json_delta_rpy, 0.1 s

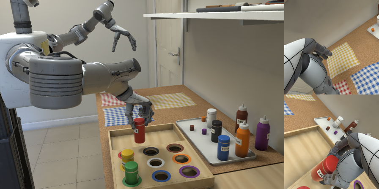R 454 -266 158, 1 0 -100, 95 32 1, 36, tips 14 24 134, 26 76 135, 7 76 135, -11 46 60. L 513 291 373, 0 0 -100, -100 0 0, 104, tips 9 10 133, 25 -112 135, 7 -113 135, -11 -113 131. Base. Camera 256 -1116 568, 23 92 -32, 97 -26 -4

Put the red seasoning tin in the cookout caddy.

{"right": {"position": {"x": -14.9, "y": -4.8, "z": -1.1}, "rotation": {"roll": 0.2, "pitch": -0.1, "yaw": 1.0}, "grip": 0.21}}
